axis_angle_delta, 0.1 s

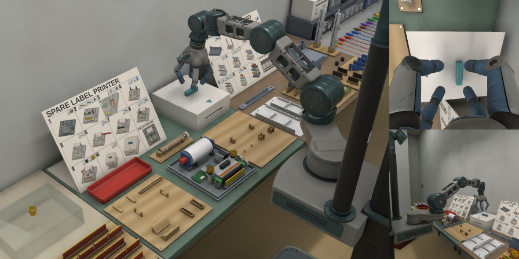R 720 -118 154, 13 0 -99, 70 -71 9, 60, tips 0 -39 157, 39 0 157, 0 40 157, -40 0 157. Base. Camera -374 1217 1130, 51 -64 -58, -77 -64 2

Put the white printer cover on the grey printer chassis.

position: 0.2 0.0 0.0; rotation: -0.38 -0.92 -0.09 0.5; thumb: 0.0 -0.1 0.0; index: 0.0 0.0 0.0; middle: 0.0 0.0 0.0; ring: 0.0 0.0 0.0
base: 0.0 0.0 0.0
